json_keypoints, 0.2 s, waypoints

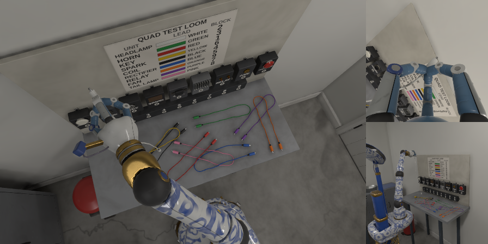R 555 262 673, 94 28 -18, 33 -80 50, 0, tips 0 -8 134, 5 4 131, -7 7 134. Base. Camera 264 144 1225, 30 -10 -95, -32 -95 0
{"arm": {"points": [441.4, 228.8, 694.1, 551.4, 270.2, 667.9, 558.0, 254.0, 677.8], "thumb": [0.0, -7.9, 133.8], "index": [4.9, 3.7, 130.9], "middle": [-7.4, 6.9, 134.3]}, "base": [0.0, 0.0, 0.000]}

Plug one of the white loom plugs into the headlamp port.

{"arm": {"points": [441.3, 228.7, 694.2, 548.7, 276.5, 664.0, 560.5, 247.7, 681.8], "thumb": [0.0, 11.9, 116.7], "index": [-15.1, -8.5, 110.8], "middle": [16.6, -9.3, 107.3]}}
